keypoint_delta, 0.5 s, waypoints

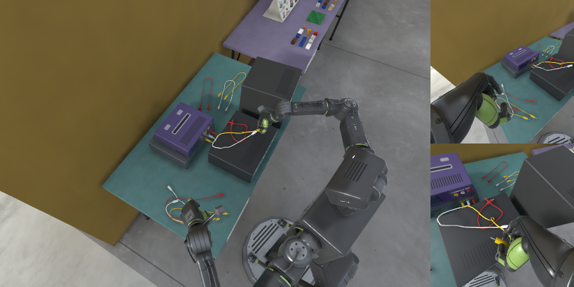R 230 1136 747, -27 88 -40, -13 38 92, 1, tips 18 35 106, 18 56 108, 6 45 63, -10 43 56, -22 42 51. L -53 972 285, 30 91 30, 70 1 -71, 11, tips 18 -28 106, 17 -66 108, 7 -43 74, -10 -40 66, -21 -40 59. Base. Camera 1391, 0 86 51, 100 0 0

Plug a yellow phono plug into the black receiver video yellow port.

R578533486453476496467480483t501507496i502492495m500500500r500499500l500500500 L500500500503500497497500504t500500500i500500500m500500500l500500500 B500500500
